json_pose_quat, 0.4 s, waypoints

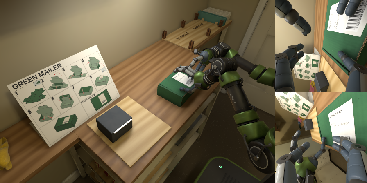R 506 -30 140, 20 84 -50, -8 -50 -86, 60, tips 0 -39 145, 12 38 147, -12 38 147. L 516 52 133, 90 3 -43, -43 -2 -90, 91, tips 0 54 146, 12 -54 146, -12 -54 147. Base. Camera 191 731 720, 49 -55 -68, -74 -67 1
{"right": {"position": [0.506, -0.030, 0.140], "rotation": [0.494, -0.863, 0.086, -0.065], "gripper": 0.060, "thumb": [0.000, -0.039, 0.145], "index": [0.012, 0.038, 0.147], "middle": [-0.012, 0.038, 0.147]}, "left": {"position": [0.516, 0.052, 0.133], "rotation": [0.383, -0.610, 0.586, -0.371], "gripper": 0.091, "thumb": [0.000, 0.054, 0.146], "index": [0.012, -0.054, 0.146], "middle": [-0.012, -0.054, 0.147]}, "base": [0.000, 0.000, 0.000]}

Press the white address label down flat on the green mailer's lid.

{"right": {"position": [0.556, -0.012, 0.111], "rotation": [0.449, -0.891, 0.054, -0.044], "gripper": 0.059, "thumb": [0.000, -0.039, 0.146]}, "left": {"position": [0.515, 0.052, 0.123], "rotation": [0.380, -0.612, 0.587, -0.368], "gripper": 0.121, "thumb": [0.000, 0.084, 0.138], "index": [0.012, -0.054, 0.147]}}
